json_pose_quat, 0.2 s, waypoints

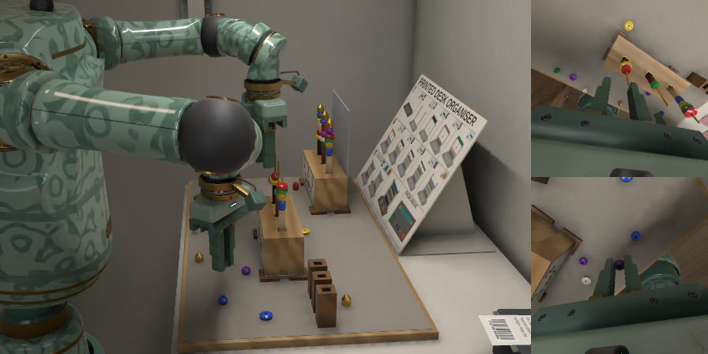R 355 -112 875, 0 1 -100, -60 -80 -1, 15. L 442 91 985, 1 0 -100, 31 -95 0, 27. Camera 348 -1192 1412, 7 94 -34, 100 -8 -1
{"right": {"position": [0.355, -0.112, 0.875], "rotation": [0.005, -0.949, 0.315, 0.000], "gripper": 0.015}, "left": {"position": [0.442, 0.091, 0.985], "rotation": [0.000, 0.988, 0.157, 0.007], "gripper": 0.027}}

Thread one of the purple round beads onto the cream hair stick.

{"right": {"position": [0.376, -0.099, 0.923], "rotation": [0.004, -0.959, 0.282, 0.000], "gripper": 0.000}, "left": {"position": [0.409, 0.113, 0.982], "rotation": [0.001, 0.995, 0.103, 0.006]}}
